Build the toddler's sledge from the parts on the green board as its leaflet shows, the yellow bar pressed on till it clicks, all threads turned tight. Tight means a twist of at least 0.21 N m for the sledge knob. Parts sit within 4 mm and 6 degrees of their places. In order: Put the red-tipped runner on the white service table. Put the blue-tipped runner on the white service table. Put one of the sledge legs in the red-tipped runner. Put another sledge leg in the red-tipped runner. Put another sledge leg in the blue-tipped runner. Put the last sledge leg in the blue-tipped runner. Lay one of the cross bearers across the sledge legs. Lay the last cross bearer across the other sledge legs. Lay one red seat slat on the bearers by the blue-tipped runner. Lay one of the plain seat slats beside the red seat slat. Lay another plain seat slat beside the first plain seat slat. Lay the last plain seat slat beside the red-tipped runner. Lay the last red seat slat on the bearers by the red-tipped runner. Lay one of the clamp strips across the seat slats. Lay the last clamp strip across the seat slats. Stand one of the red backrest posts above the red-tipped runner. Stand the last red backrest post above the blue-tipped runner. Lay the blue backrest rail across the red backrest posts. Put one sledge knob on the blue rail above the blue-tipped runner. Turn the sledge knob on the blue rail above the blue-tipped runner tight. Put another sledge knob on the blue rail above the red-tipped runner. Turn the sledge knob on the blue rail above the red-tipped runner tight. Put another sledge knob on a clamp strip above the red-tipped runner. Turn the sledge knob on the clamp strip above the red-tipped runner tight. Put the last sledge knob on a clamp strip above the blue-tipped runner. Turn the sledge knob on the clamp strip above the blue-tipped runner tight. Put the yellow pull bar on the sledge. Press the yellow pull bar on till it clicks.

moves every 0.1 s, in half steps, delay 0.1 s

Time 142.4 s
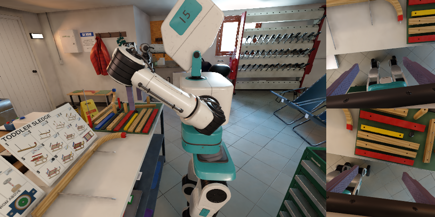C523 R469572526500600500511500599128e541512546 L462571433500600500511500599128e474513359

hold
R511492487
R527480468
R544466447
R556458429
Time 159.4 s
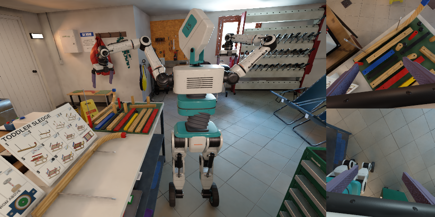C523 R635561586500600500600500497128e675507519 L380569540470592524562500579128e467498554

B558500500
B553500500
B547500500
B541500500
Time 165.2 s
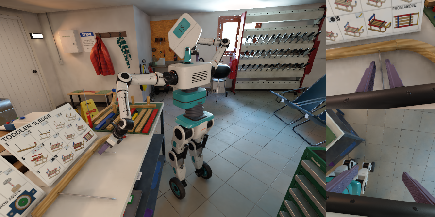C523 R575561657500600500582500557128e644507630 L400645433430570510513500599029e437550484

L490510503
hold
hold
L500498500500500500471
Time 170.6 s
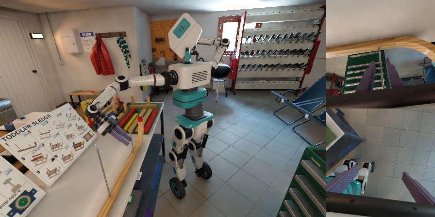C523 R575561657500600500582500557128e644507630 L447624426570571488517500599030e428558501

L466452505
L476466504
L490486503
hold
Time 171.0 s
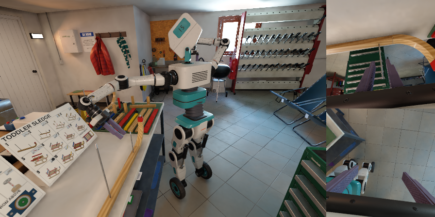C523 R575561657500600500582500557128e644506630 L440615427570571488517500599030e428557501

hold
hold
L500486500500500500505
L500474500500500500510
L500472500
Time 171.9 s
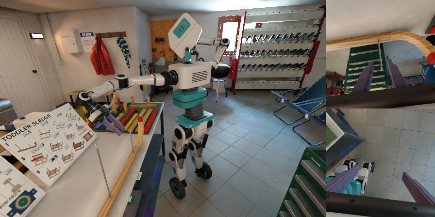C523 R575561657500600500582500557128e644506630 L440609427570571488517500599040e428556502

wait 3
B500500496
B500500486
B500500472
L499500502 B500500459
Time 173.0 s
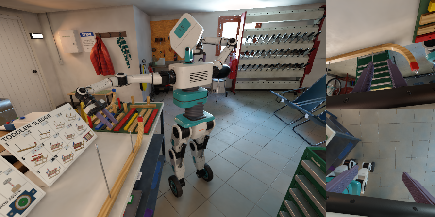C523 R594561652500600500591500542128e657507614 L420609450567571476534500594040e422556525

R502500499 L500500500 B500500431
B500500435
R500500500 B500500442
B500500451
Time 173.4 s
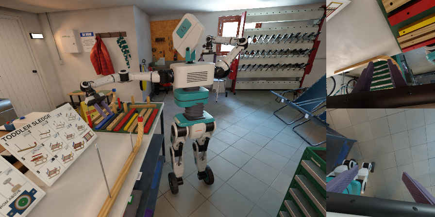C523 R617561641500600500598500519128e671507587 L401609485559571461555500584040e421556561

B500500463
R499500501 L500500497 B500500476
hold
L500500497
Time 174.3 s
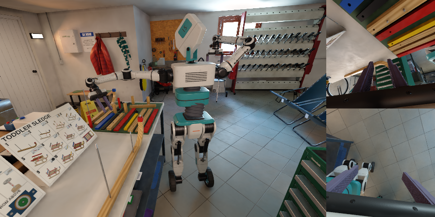C523 R626561635500600500600500510128e673507578 L396609501555571455563500578040e422556571

L484508524506510506500
L467516549510520510500
L452524574514530514500
L442530590520536517500
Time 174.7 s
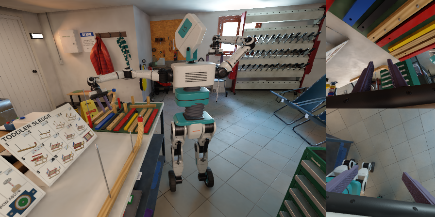C523 R626561635500600500600500510128e673507578 L391611508546576454571500571040e423555576

L436530598524540519500
L436530601525540517500e526470550
L436530601525540514500e524468536
L438530602527540513500e518472524
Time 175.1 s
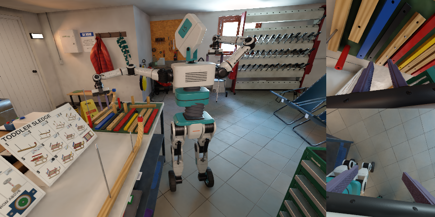C523 R626561635500600500600500510128e673507578 L376619533519589460591500542040e430548591

L438530602528538512500e510482513
L439530604528538509500e503486500
L441530605528540506500e494492489
L441528605530540505500e489500477
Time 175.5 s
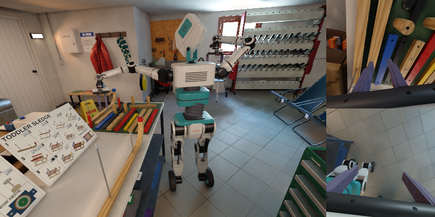C523 R626561635500600500600500510128e673506578 L364625553505596474599500517040e431545593

L445528604530538502500e479514464
L449528597528536500500e475528454
L458522577523530500500e472538452
L470514555516522499500e478540449
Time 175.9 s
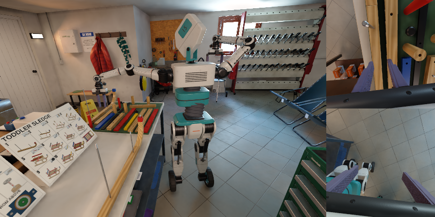C523 R626561635500600500600500510128e673507578 L352631576500600494599500488040e427549585

L485506528510512499500
hold
hold
L503524500
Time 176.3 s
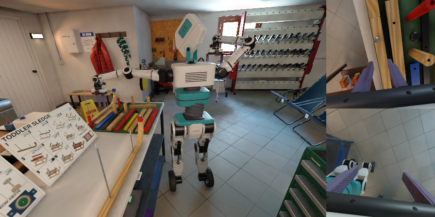C523 R626561635500600500600500510128e673507578 L349632581500600500598500480040e424554578

L506546500
L504548499500502500500
L504538501
L501532501
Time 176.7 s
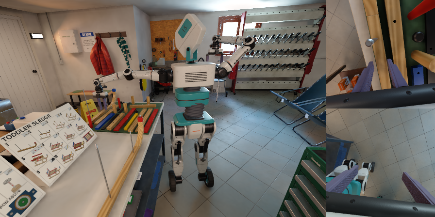C523 R626561635500600500600500510128e673507578 L350641581500600500598500480040e424558579

L500530500
L499528499
L500524500
L500514500
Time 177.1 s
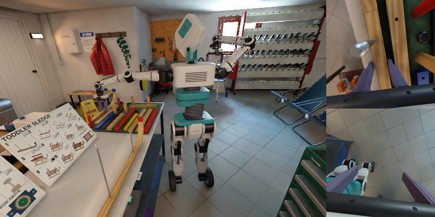C523 R626561635500600500600500510128e673507578 L351647581500600500598500479040e424563578

L500510500500500500460
hold
hold
hold
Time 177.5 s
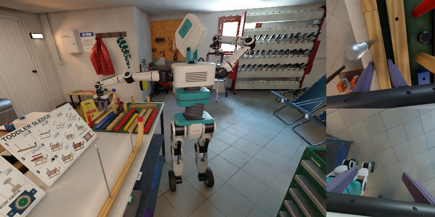C523 R626561635500600500600500510128e673507578 L351647581500600500598500479040e423564577

hold
L499510499
hold
hold
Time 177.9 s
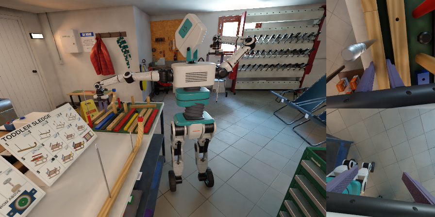C523 R626561635500600500600500510128e673507578 L351647582500600500598500481032e423564578

L497504500500500500500
hold
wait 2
L500502500
hold
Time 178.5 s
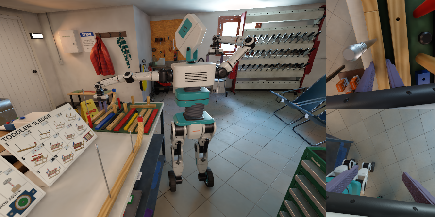C523 R626561635500600500600500510128e673507578 L350647582500600500598500481032e423564578

hold
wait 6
L500500500500500500510
L500500500500500500509
hold
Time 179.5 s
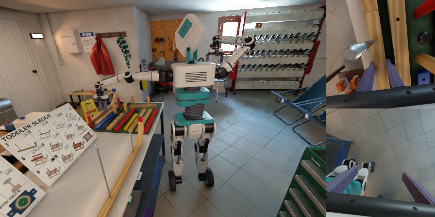C523 R626561635500600500600500510128e673507578 L350647582500600500598500481032e424563578

hold
L500496500
L501480499500502500500
L501466499
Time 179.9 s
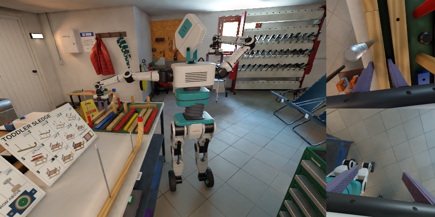C523 R626561635500600500600500510128e673507578 L350647582500600500598500481041e424563578

L501458499500502500500
L500464500
L500482500
hold
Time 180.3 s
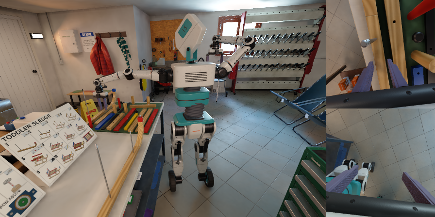C523 R626561635500600500600500510128e673507578 L351639581500600500598500480041e424557581

hold
L500478500
L500456500
L501468501
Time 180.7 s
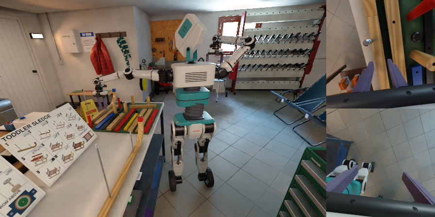C523 R626561635500600500600500510128e673507578 L351636581500600500598500480041e425556581

L503490500
hold
hold
L499524499
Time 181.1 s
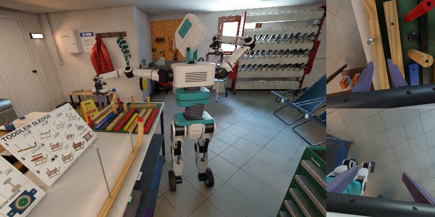C523 R626561635500600500600500510128e673507578 L351632581500600500598500480041e425553582

L497546497499498501500
L496548496
L499538499500498500500
L499532499
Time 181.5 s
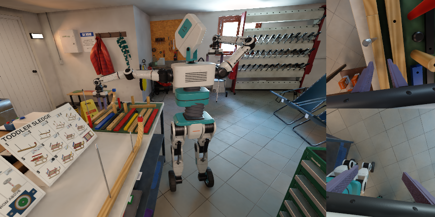C523 R626561635500600500600500510128e673507578 L350640581500600499598500480041e424558581

L499530499
L500528500
L500526500
L500516500
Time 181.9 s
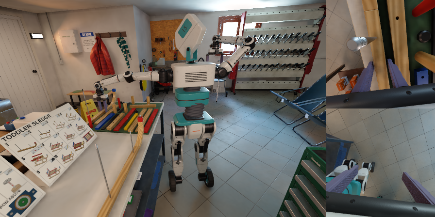C523 R626561635500600500600500510128e673507578 L350647581500600499598500481041e424563579

hold
L499512499500500500460
hold
hold
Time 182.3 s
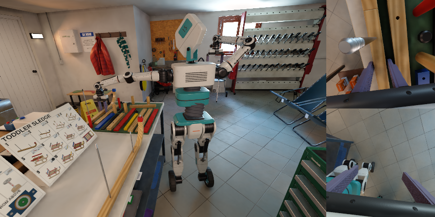C523 R626561635500600500600500510128e673507578 L350647581500600500598500481040e424564578

hold
hold
L500512500
hold
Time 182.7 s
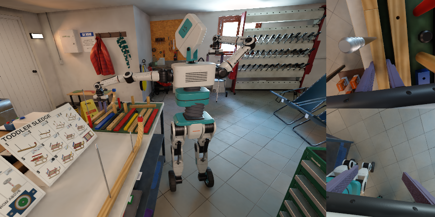C523 R626561635500600500600500510128e673507578 L350647581500600500598500481032e424564578

hold
L497502500
hold
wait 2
L500500500
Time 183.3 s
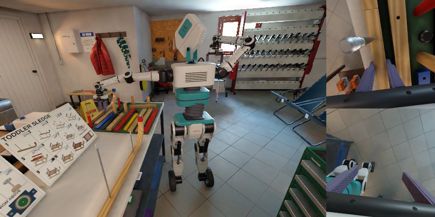C523 R626561635500600500600500510128e673507578 L350647581500600500598500481032e424564578

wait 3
L500500500500500500510
L500500500500500500509
hold
hold
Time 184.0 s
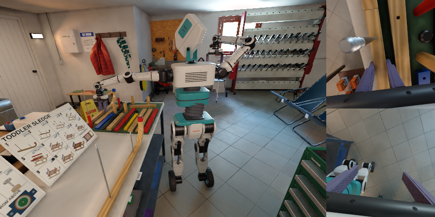C523 R626561635500600500600500510128e673507578 L350647581500600500598500481032e424564578

hold
hold
L500498500
L500484500
L500470500
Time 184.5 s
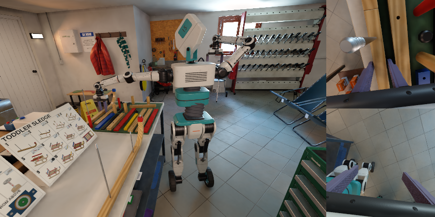C523 R626561635500600500600500510128e673507578 L350647581500600500598500481041e424563579

L501462501
L503464500
L501478499
hold
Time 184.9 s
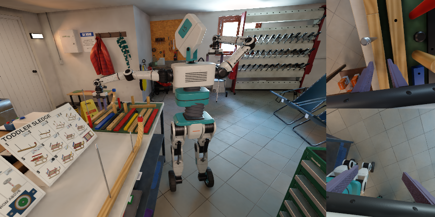C523 R626561635500600500600500510128e673507578 L350639581500600500598500481041e424558581

hold
hold
L500486503
L500472503
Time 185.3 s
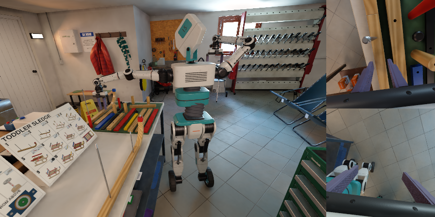C523 R626561635500600500600500510128e673507578 L350637581500600500598500481041e424557581

L501470501
L501476501499498499500
L500486500
hold
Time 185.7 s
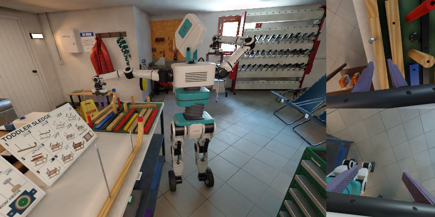C523 R626561635500600500600500510128e673507578 L350632581500600499598500482041e425555581

hold
hold
L501522507
L504544513
L503548511503500500500
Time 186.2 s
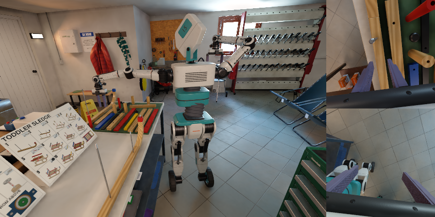C523 R626561635500600500600500510128e673507578 L350634581500600499598500482041e425556581

L501540507
L501532504
L500528503
L500528500
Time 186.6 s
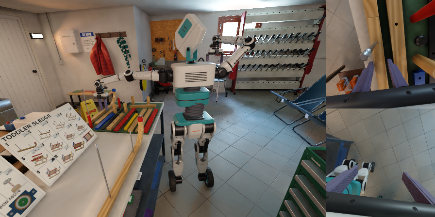C523 R626561635500600500600500510128e673507578 L351643583500600500598500482041e425562581

L500526500
L500516500
hold
L499510501500500500460
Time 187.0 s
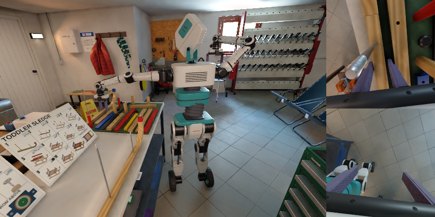C523 R626561635500600500600500510128e673507578 L351647583500600500598500482040e424565580

hold
hold
hold
L500510500
